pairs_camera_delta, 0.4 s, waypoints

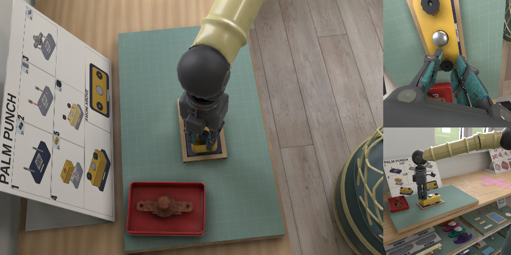R 26 12 957, 3 45 89, 91 36 -21, 28. Camera 964, -3 -45 -89

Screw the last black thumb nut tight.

position x=+0 y=+0 z=+0 rotation rx=-1.3 ry=-22.0 rz=-43.7
